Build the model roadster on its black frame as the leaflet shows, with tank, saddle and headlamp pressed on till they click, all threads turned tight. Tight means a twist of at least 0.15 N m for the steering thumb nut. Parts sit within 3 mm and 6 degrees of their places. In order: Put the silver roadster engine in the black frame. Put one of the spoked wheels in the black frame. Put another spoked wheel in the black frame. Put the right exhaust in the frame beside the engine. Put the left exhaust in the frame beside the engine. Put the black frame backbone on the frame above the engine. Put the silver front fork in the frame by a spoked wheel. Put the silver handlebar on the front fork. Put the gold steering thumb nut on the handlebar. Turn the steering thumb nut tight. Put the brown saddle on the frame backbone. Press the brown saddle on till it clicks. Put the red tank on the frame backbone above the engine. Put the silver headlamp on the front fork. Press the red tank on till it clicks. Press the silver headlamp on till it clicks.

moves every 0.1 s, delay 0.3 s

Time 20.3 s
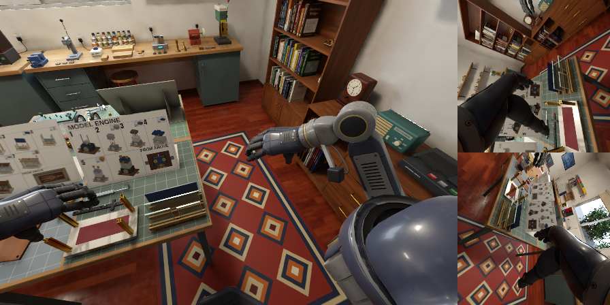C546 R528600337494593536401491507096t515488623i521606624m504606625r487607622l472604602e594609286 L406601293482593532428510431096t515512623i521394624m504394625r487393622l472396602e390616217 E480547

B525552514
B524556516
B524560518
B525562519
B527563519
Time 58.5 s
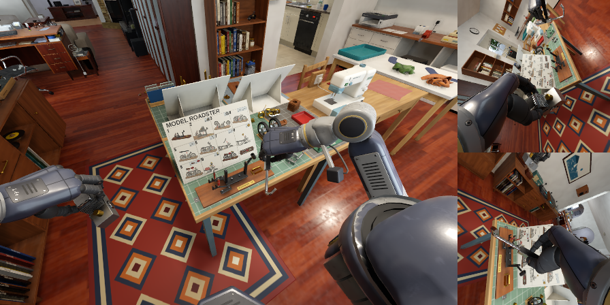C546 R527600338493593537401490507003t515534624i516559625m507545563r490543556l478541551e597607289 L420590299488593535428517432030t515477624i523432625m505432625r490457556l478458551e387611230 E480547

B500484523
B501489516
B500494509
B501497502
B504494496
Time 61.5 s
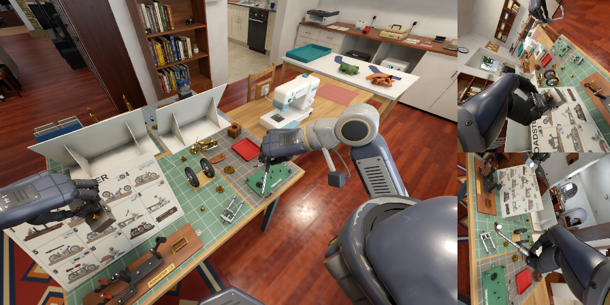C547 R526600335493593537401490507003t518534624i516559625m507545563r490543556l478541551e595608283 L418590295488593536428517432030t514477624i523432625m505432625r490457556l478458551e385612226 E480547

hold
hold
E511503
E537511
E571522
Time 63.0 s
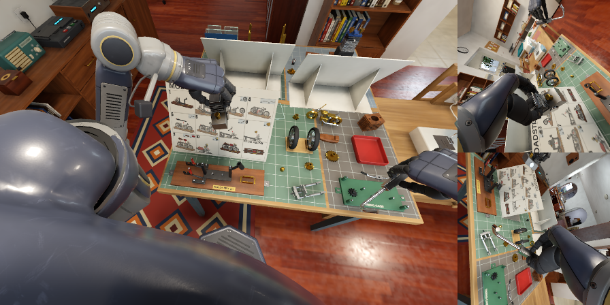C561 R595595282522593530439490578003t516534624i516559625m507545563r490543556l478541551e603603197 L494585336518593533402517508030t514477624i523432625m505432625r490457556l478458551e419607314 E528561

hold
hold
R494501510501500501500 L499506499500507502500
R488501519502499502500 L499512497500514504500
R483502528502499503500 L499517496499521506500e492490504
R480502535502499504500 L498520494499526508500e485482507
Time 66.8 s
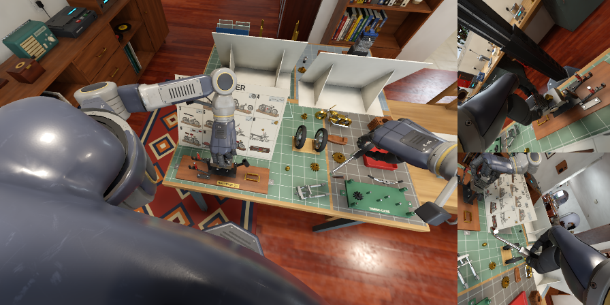C561 R582596304514592537440479577003t516534624i516559625m507545563r490543556l478541551e607603212 L494637319517598497519499598030t514477624i523432625m505432625r490457556l478458551e420587330 E529562

L499519502e503506498
L499512501
L500507501
L500505502
L500504502
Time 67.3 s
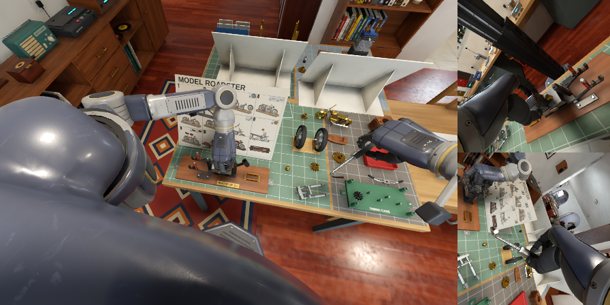C561 R582596304514592537440479577003t516534624i516559625m507545563r490543556l478541551e607603212 L494649319517598497519499598030t514477624i523432625m505432625r490457556l478458551e421591329 E529562

L499505502
L499506502
L500507502
L500507501
hold
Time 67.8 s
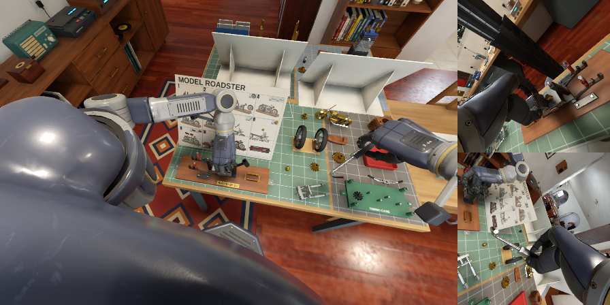C561 R582596304514592537440479577003t516534624i516559625m507545563r490543556l478541551e607603212 L494651319518598497519499598030t514477624i523432625m505432625r490457556l478458551e421592328 E529562

hold
Lt501476493i499509498m500512495
Lt500492499i500503500m500504499
L500501501t500501500i500499500m500499500
Lt500502500i500498500m500498500
Lt500503500i500497500m500497500
Lt500503500i500496500m500496500
L499501501t500503500i500496500m500495500r500502504l500501501
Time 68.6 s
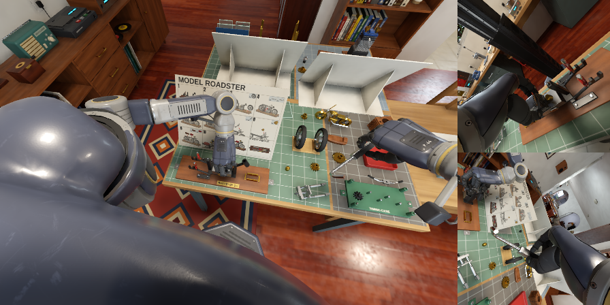C561 R582596304514592537440479577003t516534624i516559625m507545563r490543556l478541551e607603212 L494653319518598498519499598033t514479625i523431625m505431625r490457556l478458551e421592328 E529562

R499502501500499500500 L499499502t501501500m501496500r500501503l501502505
R497510496499496499500 L499491502i500498500r500502507l500501504
R494520490498493498500 L500483502t501499500r500500504l500501503
R490529484497490497500t501519493i503482493 L500477502r500500504l500500502e499489506
R487535479497487496500 L501474502500499500500r500500502e499487507
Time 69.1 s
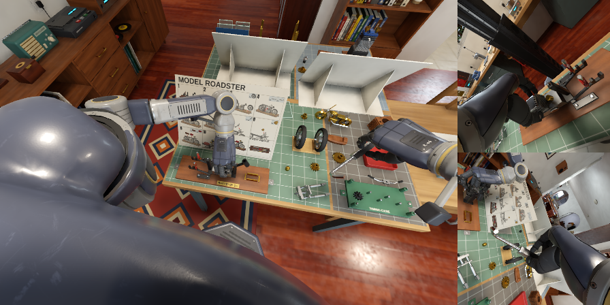C561 R582597303514592537439479576003t516534624i516559625m507545563r490543556l478541551e606604211 L494651319517598497519499598042t514483625i523426625m506425625r490458559l479460554e421592328 E529562

R487537478497486495500 L506471504500496500500r500500502l500500502e502488508
R488536480497486496500e471515473 L513469507500491500500e506488510
R490528485497489497500 L525474512501484501500r500501502l500500502e513491512
R493519490497493498500 L538482516502478501500l501500501e520493514
R497510496498496499500 L544490519503475500500l501500501e523495514
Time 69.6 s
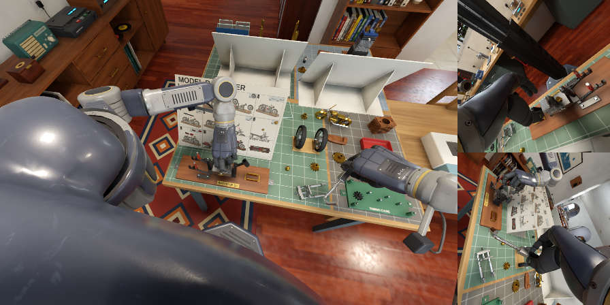C561 R577612294513593536424486563003t515534624i516559625m507545563r490543556l478541551e595613203 L495638319518598498516499599042t515482625i523425625m506425625r490459564l478460557e420587331 E529562

R499504501 L546496520503474499500e523497512
L547500520503473498500l500501501e524498510
L547501520504474498500
L546502520504474497500
L546502520504474496500
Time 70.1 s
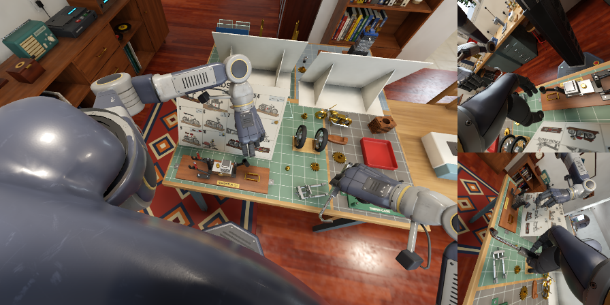C561 R574621288511593534416490554003t515534624i516559625m507545563r490543556l478541551e589616197 L517628329515598510471494595042t515482625i523425625m506425625r490460566l479460559e432584338 E529562

L547502520504474495500e528494509
L547502521505475495500
L547503521505475494500
L547504520505475493500
L546507520506475493500
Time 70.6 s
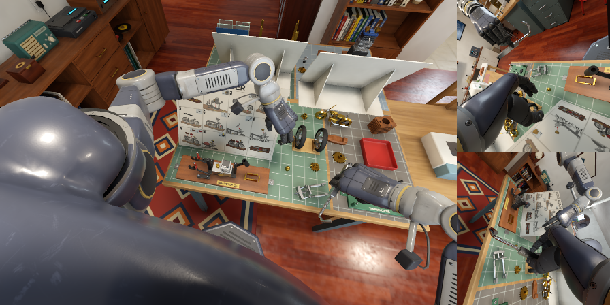C561 R574621288511593534416490554003t515534624i516559625m507545563r490543556l478541551e589616198 L543628339511597523429491570042t515482625i523425625m506425625r490460566l478461560e446582342 E529562

L544511520506476492500
L538521517505479492500e533505496
L528530513504484494500
L515530508503491496500
L504525504
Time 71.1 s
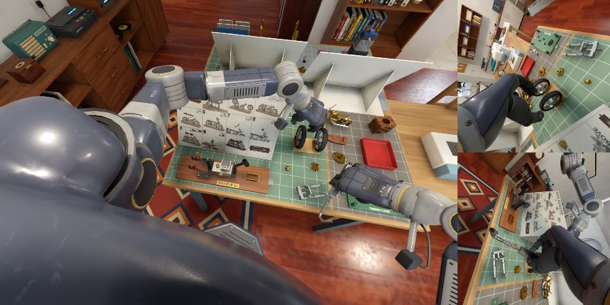C561 R574621288511593534416490554003t515534624i516559625m507545563r490543556l478541551e589616198 L568631349508593536404497529042t515482625i523425625m506425625r490460566l478461560e463584342 E529562

L499515502
L499506502
hold
hold
L499513502t500496500i500503500m500504500
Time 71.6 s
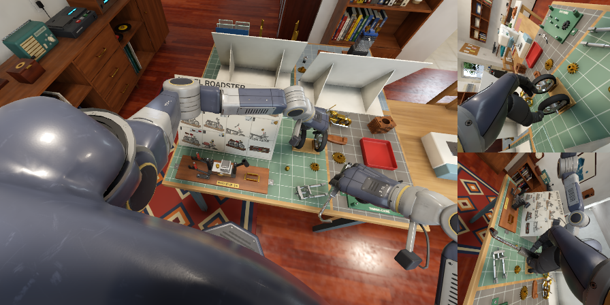C561 R574621288511593534416490554003t515534624i516559625m507545563r490543556l478541551e589616197 L574642352508591540402501518042t515482625i523425625m506425625r490460566l478461560e466589340 E529562

L499522502t500495499i500501500m500502500
L499523502t501485497i500506499m500506498r500500498l501499498
L499518502t500497500i500501500m500501500r499500500l501500500
Rt503519493 L499510502t501489498i500506499m500506499r500500498l500500498
L500504502t499506502i500500501m500499502r500500501l500500501e506496502
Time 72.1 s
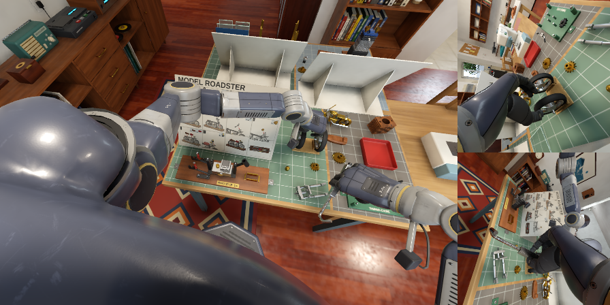C561 R574621288511593534416490554003t515534624i516559625m507545563r490543556l478541551e589616198 L574647352508591540402501518036t515478624i523427625m506427625r490460566l478461560e467592338 E529562

Lm500499501e506495502
Lt499508501
Lt500496500i500504500m500504500
Li500505500m500505500
Li500505500m500505500
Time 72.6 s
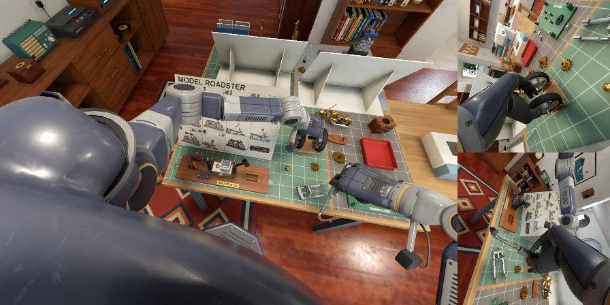C561 R574621288511593534416490554003t515534624i516559625m507545563r490543556l478541551e589616198 L574651352508591540402501518031t515476625i523430625m506429625r490460566l479461559e467592338 E529562

Lt500495500i500505500m500505500
Lt500496500i500505500m500505500
Lt500496500i500505500m500505500
Lt500501500i500506500m500505500
Lt500495499i500503499m500503499
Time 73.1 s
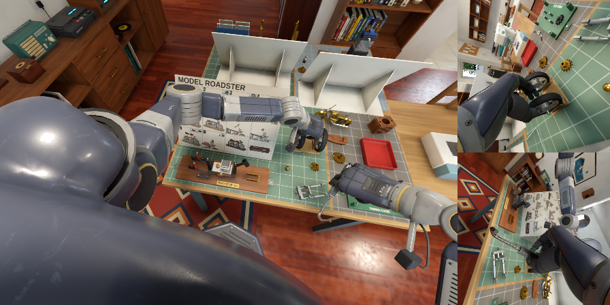C561 R574621288511593534416490554003t515534624i516559625m507545563r490543556l478541551e589616198 L574651352508591540402501518020t515470624i523435626m506435625r490460566l479461560e467592338 E529562

Lt502482494i499507497m500507496r500500498l500500498
Lt503470488i498511495m499511494r500500497
L500500502t504468486i498514494m499513493l501500497
L500491502t503470487i498515494m499514493r500500497
L499481501r500500497l501499498
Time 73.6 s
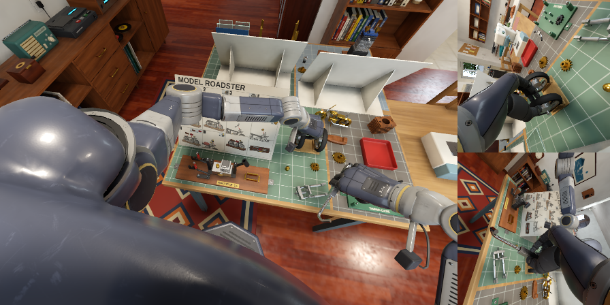C561 R574621288511593534416490554003t515534624i516559625m507545563r490543556l478541551e589616198 L574651352508591540402501518014t515468625i524440625m506439625r490460566l479461559e467592338 E529562

L497474501500501500500l501499498
L494471499499502501500r500500497l500500498
L486468494498507502500l500500498
L475468488497512502500
L466468484497515503500r500499497l500499498e473480509
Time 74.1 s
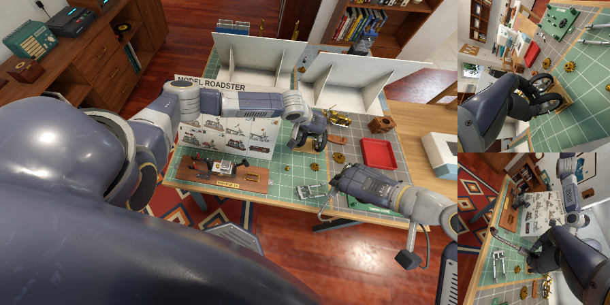C561 R574621288511593534416490554003t515534624i516559625m507545563r490543556l478541551e589616197 L573643352508591540402501519012t515466624i525440625m506439625r490460561l479460555e465589339 E529562

L460471482496518503500e470481507
L456476482496519503500
L453480484496520503500r500499499l500499499
L450487486496520502500
L448492488497520502500
